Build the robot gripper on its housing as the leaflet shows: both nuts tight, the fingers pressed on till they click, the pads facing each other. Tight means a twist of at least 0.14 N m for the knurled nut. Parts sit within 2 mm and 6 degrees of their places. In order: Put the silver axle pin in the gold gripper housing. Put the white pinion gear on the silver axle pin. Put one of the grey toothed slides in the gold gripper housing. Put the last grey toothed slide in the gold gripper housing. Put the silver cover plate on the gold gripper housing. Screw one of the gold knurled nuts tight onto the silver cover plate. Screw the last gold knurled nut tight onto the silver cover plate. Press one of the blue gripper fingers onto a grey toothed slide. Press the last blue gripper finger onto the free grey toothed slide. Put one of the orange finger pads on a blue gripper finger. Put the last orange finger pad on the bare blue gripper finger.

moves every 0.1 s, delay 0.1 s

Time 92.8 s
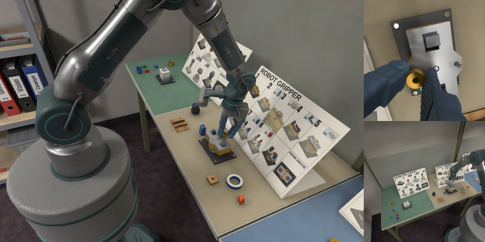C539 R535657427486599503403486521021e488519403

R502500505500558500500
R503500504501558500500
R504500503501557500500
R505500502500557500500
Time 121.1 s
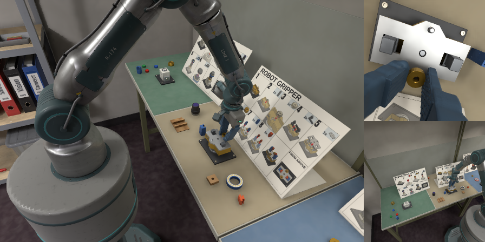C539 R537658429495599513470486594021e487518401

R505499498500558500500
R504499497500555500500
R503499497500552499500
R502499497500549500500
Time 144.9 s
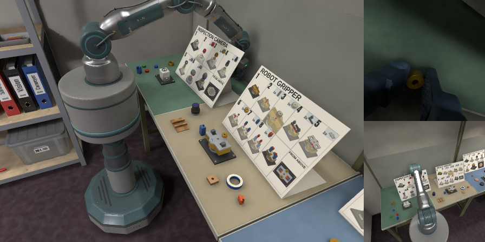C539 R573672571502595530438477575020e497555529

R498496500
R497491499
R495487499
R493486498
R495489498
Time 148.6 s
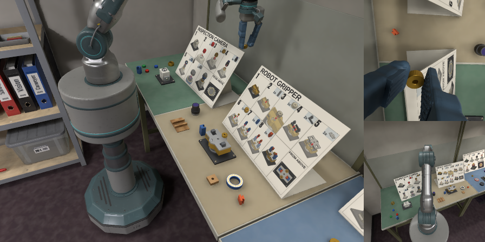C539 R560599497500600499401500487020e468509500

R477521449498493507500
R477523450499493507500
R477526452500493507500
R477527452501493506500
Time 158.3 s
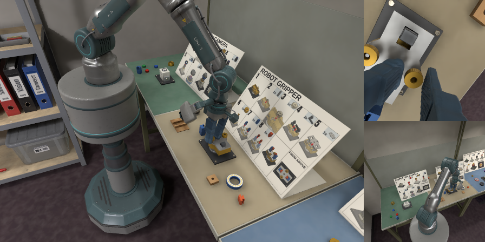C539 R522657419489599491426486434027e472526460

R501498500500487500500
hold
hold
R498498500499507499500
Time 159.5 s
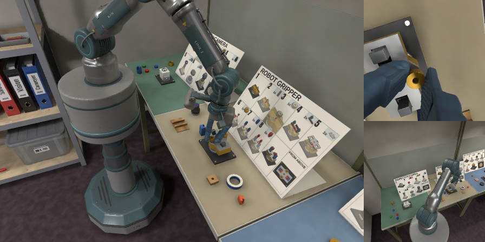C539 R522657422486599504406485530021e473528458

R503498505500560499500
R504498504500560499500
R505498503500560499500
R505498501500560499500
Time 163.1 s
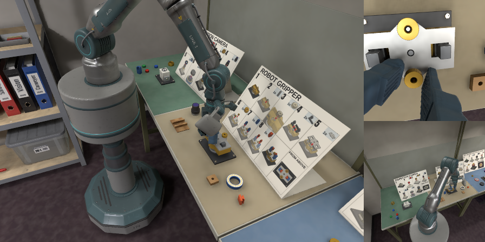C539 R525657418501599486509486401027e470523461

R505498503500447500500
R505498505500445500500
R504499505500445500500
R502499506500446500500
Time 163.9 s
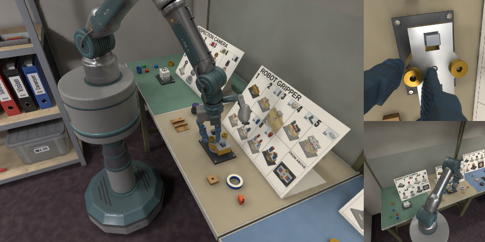C539 R529657422513599501599487508027e468522458

R496498507501441500500
R494498506501441500500
R492499505501441500500
R492499504500440500500
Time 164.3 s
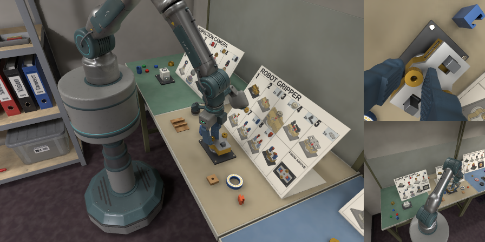C539 R527657424508599511559486579027e468524456

R492499503500440501500
R491499501500440501500
R491499499500441501500
R491498497500441500500
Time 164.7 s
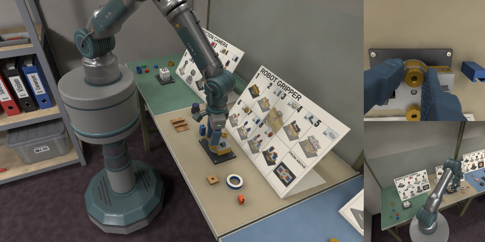C539 R524657425496599513477486596027e470527456

R492498496500441500500
R494499495500441501500
R495499495500441501500
R497498494500441501500
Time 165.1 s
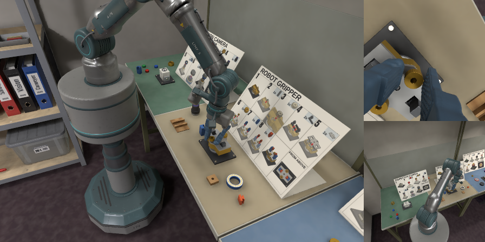C539 R522657423487599507412486545027e472528457

R498498493499441500500
R500498493499441500500
R501498493499441500500
R502499495500448500500
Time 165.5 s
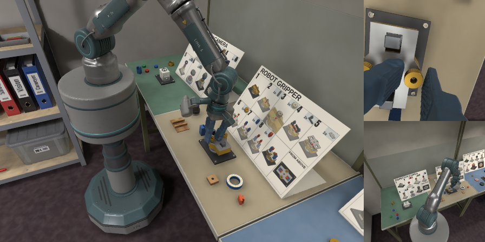C539 R522657420487599495409486462027e473527459

R503499498500459500489
R502498499499475500500
R500498500499490500500
hold
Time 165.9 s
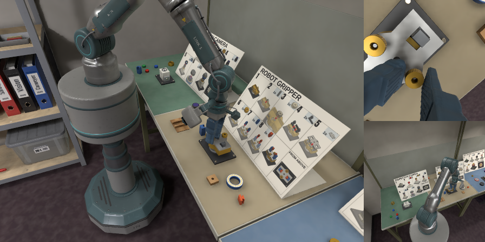C539 R523657419491599489440486422022e472525461

hold
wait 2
R498498501500511500500
R497498502500526500500
R496498503500541499500
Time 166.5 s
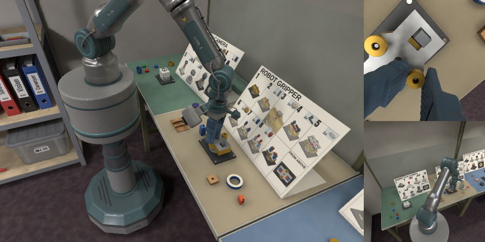C539 R523657419490599490436486425021e472525461

R496498505500552499500
R497498506500558500500
R498499506500560500500
R499499506500560499500
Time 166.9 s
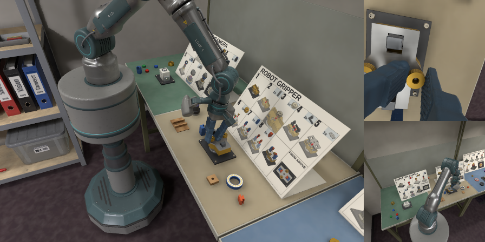C539 R522657421485599498402485484021e473527459

R501499506500560499500
R502499506500560499500
R503499505500560499500
R504499504500559499500
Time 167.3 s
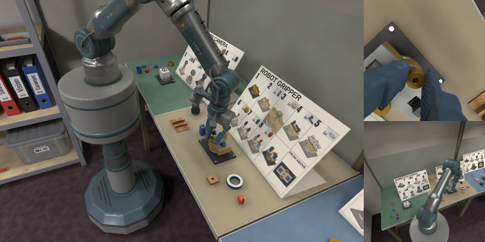C539 R522657423489599509425486564021e472528456

R505499502500559500500
R506499501500559499500
R506499500500559499500
R506499498500559499500
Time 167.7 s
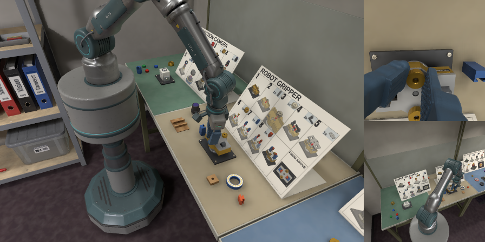C539 R525657424499599514501486599021e470527455

R505498497500559499500
R504498495500559499500
R504498494499559499500
R502498494499559500500
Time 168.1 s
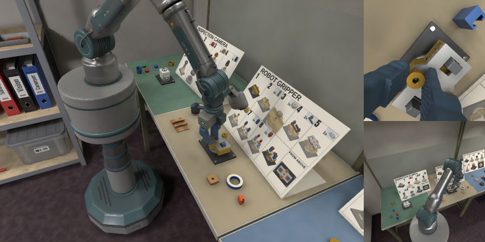C539 R527657423511599509582486555021e468524456

R501498493499558500500
R500498494500556499500
R499498494500554499500
R498498494499554500500
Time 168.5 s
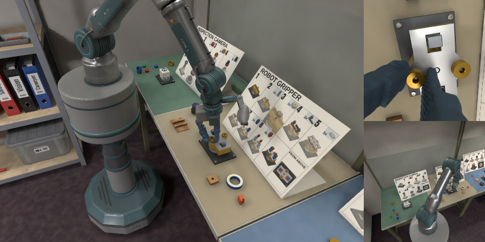C539 R528657421513599499598487485021e468522458

R496498495499554500500
R496498496499554499500
R495498497500555499500
R494499497500554500500
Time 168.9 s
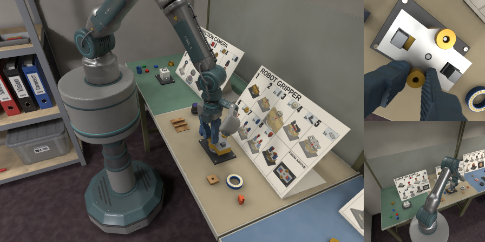C539 R526657419508599489559486420021e469522460

R495499498500546500500
R496499499500534500500
R498498499500518500500
R499498499500506500500
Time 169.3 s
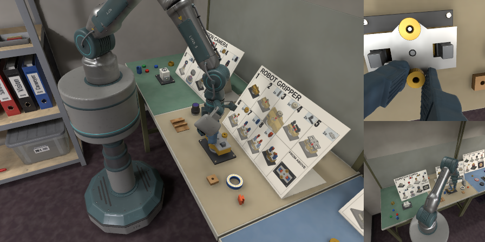C539 R525657419499599486497486401021e471523461

hold
hold
R500498499499500500515
R500498499499500500506
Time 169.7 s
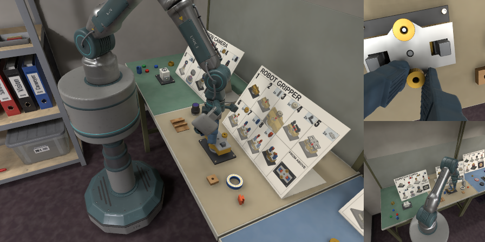C539 R524657419498599487491486401021e471523461

hold
hold
R498499501500496500500
R499499500500484500500
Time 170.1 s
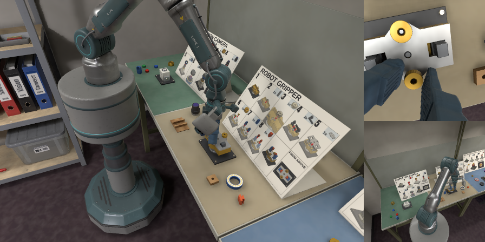C539 R525657418498599486492486401027e471524461

R501499499500470500500
R504498500500456500500
R505498502500447500500
R505498504500445500500
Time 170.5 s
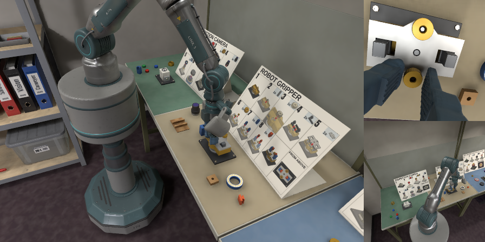C539 R526657418504599487540486409027e470523461

R504499505501445500500
R503499506501446500500
R501499506500446499500
R500498507500445499500
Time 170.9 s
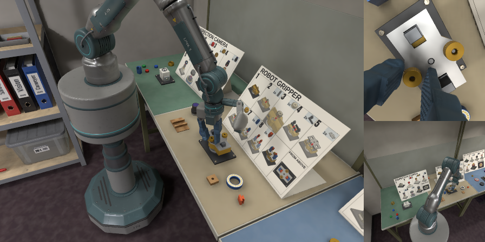C539 R528658420512599496596487474027e468522459

R499498508500444500500
R498498508501443500500
R496499507501442500500
R494499506501441500500
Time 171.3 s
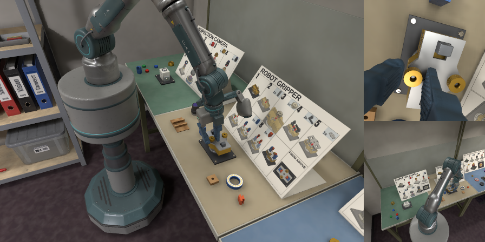C539 R528657423512599506589487543027e468523457

R493499506500440500500
R492498505500440500500
R491498503500440500500
R491499501501441500500
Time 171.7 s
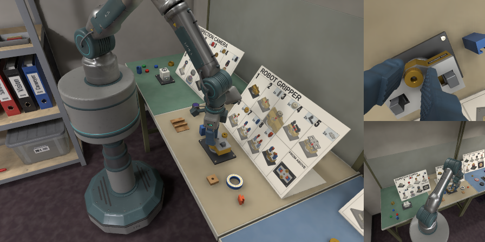C539 R526657425503599513524487596027e469525456

R491499500500441501500
R492499498500441501500
R492499497500441501500
R493499495500441501500
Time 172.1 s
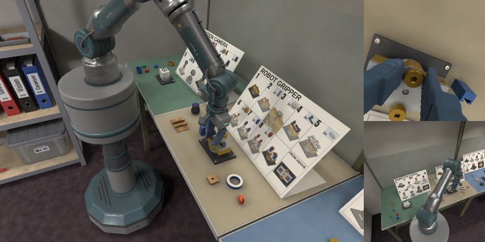C539 R523658424491599511442486580027e471527456

R495498494500440500500
R496498493500440500500
R497498493499441500500
R500498493499441500500
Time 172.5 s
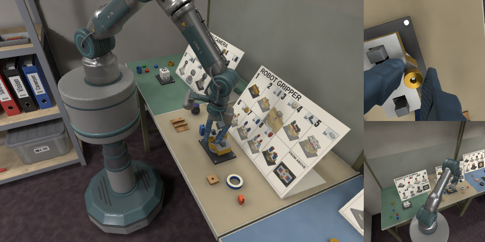C539 R521658422486599502401486507027e473528458

R502498494499441500500
R502499495499447501500
R503499497499457501500
R502499499500472500489
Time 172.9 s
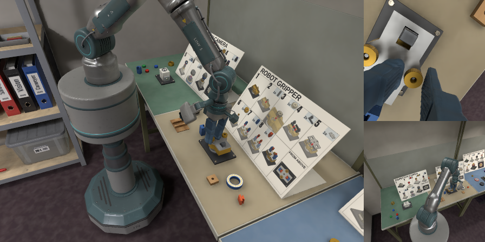C539 R522657419489599491426486434027e472526460

R500498500500488500500
R499498500
hold
hold
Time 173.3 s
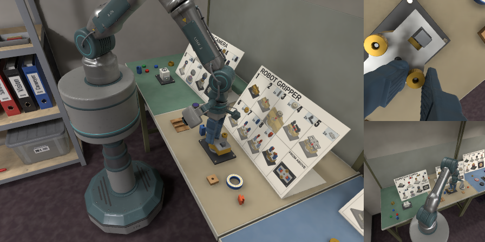C539 R523658419490599489440486422021e472525461

R499498499500500499500
R498498500500508499500
R497498501500522499500
R496498503500538500500
R496498504500550500500
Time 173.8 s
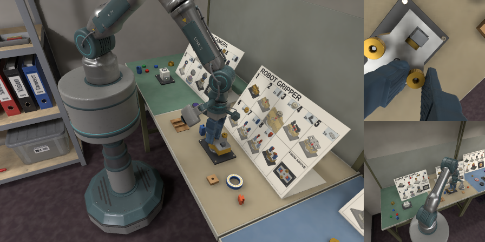C539 R523658419489599491425486436021e473526460

R497498505500558500500
R498498506500560500500
R499498506500561499500
R500498506500561499500
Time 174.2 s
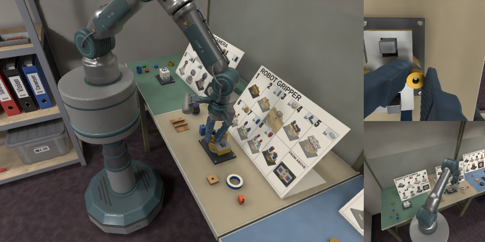C539 R522658421485599500401485500021e473528458

R502498505500560500500
R503498505500560500500
R504498504500561499500
R505498503500561499500
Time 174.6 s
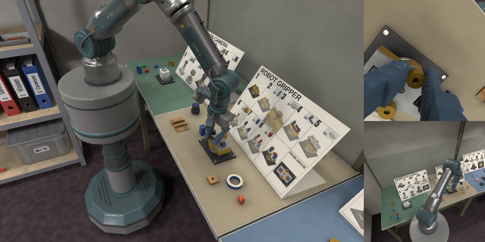C539 R523658424491599512445485582021e471528456

R505498501500560499500
R505498500500560500500
R505498498500559500500
R505498497500559499500
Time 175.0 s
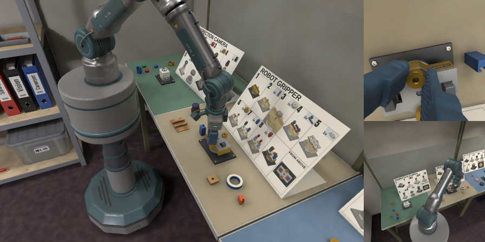C539 R526658424503599514528486595021e469526455

R504498496499559499500
R504498495499559500500
R502498494500559500500
R501498494500558499500
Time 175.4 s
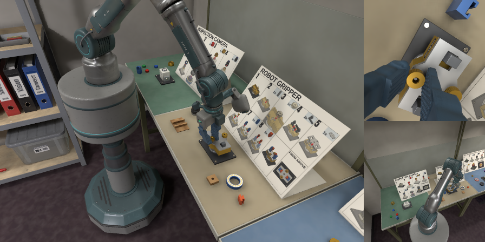C539 R527658423511599506591487540021e468523457

R500498494499556499500
R499498494499555500500
R498498494500554500500
R497498495500554499500
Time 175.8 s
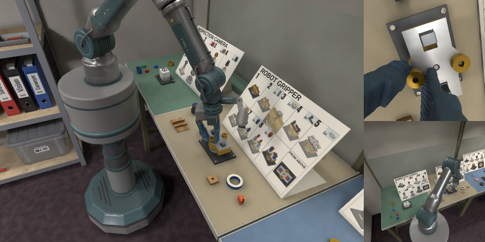C539 R528658421512599496595487470021e468522459

R496498495499554499500
R495498496499555500500
R494498497500555500500
R495498498500548500500
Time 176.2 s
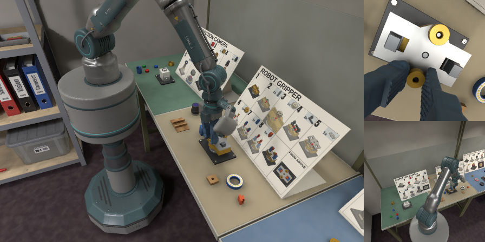C539 R526658419506599488545486412021e469522461

R496498499500537500500
R497498499500521500500
R499498499500508500500
hold
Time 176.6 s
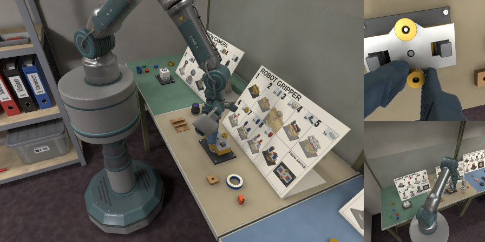C539 R524658419498599486493486401021e471523461

hold
R500498499500500499514
R500498499500500499506
hold
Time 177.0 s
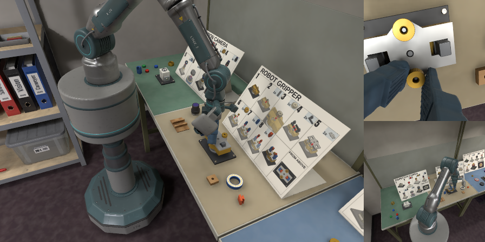C539 R524658419498599487491487401021e471524461

hold
R498499501500498501500
R499499501500487501500
R501500500500473500500
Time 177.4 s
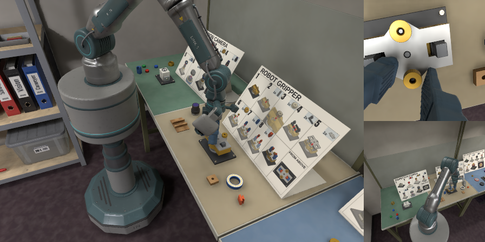C539 R525657418498599486494486401034e471524461

R502499500500459500500
R504499502500450500500
R505498504500446499500
R504498505500445499500
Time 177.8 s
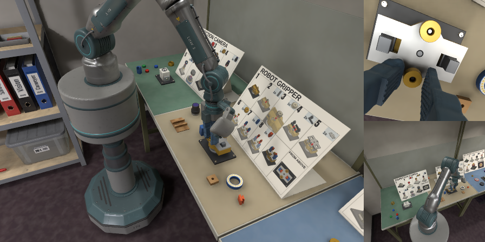C539 R527658418506599489552487416027e470523460

R503498505500445500500
R502499506500445500500
R501499507500444500500
R499498508500443499500
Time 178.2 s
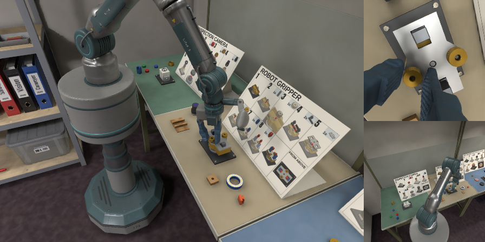C539 R529658420512599497597487479027e468523459

R498498508501442499500
R496499507501442500500
R495499506500442500500
R493499506500442500500
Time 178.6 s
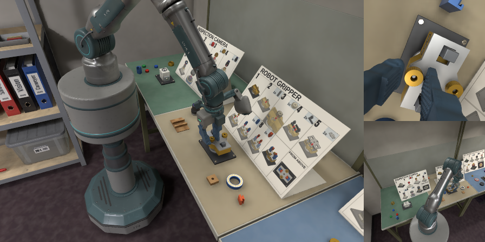C539 R528658423510599508580487558027e468524456

R492498505500442500500
R491499504501442501500
R492499502500442501500
R492499500500442500500
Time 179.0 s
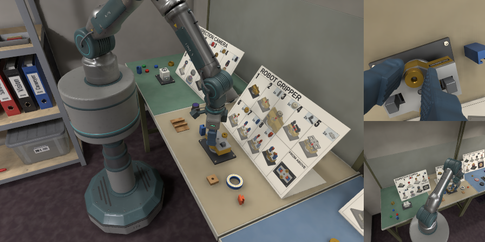C539 R525658425501599514509486599027e470526455

R492498499500443500500
R491498497500443501500
R493499496500443501500
R495499495500442501500
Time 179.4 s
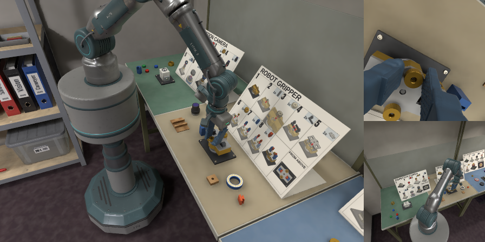C539 R522658424490599510433486573027e472527456

R496499494500442501500
R496498493500443500500
R498498493499443500500
R500498493499442500500
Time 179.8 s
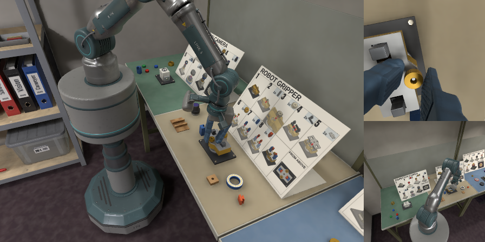C539 R521658421486599501401486498027e473528458

R501498496499449500500
R502499498500460500473
R501498499499474500500
R500499500
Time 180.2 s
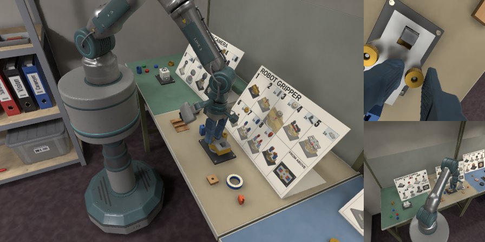C539 R522658419489599492424486436027e473526460

R499498501500498500500
hold
R497499501500509500500
R497499502500523500500
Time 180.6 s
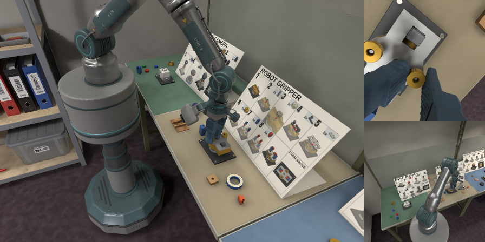C539 R522658420489599491427486433021e473526460

R497500504500538500500
R497500505500550500500
R498500506500556499500
R499500507500558499500
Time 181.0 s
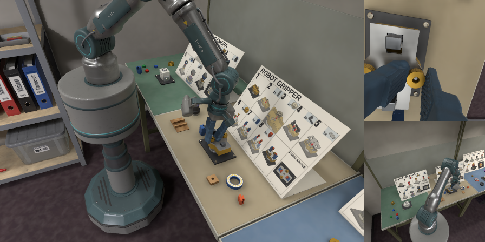C539 R522658421485599498402485485021e473527459

R501500506500558499500
R502500506500558499500
R503500505500558499500
R504500504500559499500
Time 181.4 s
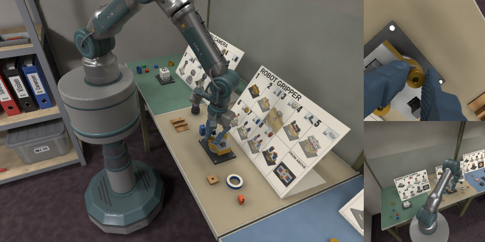C539 R523658424489599510431486571021e472528456

R505500503500559499500
R506500502500558499500
R506500500500558499500
R506500499500558499500
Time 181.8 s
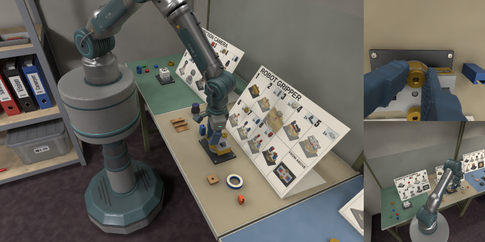C539 R525658425498599514496486599021e471528455

R506500497500558499500
R505500496499558499500
R504500495499559499500
R503500494500559499500
